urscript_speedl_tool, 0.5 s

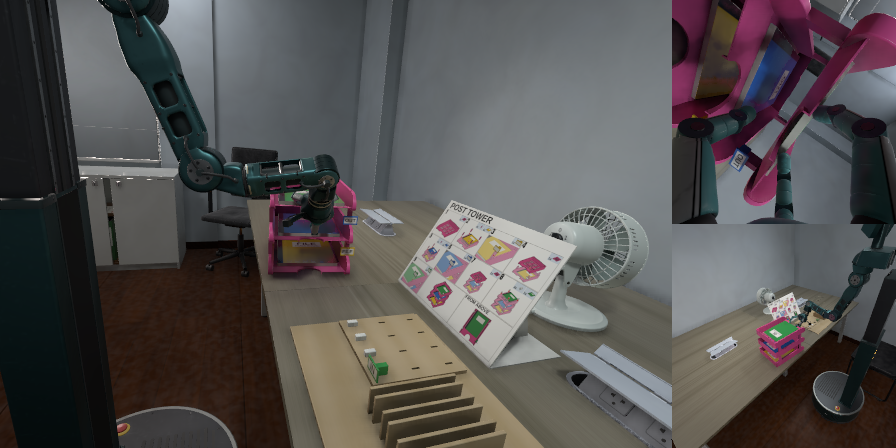R -51 244 1001, -15 31 94, -5 -95 30, 76, tips 0 -46 152, 40 23 152, -40 23 152. Base. Camera 1211, 2 27 96, 100 -7 0

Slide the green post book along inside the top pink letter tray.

speedl(in_tool([0.001, 0.007, 0.057, 0.00, 0.00, 0.00]), a=5)
rq_move(124)
set_thumb([0.000, 0.000, 0.000])
set_index([0.000, 0.000, 0.002])
set_middle([0.001, 0.001, 0.002])
set_base([0.000, 0.000, 0.000])
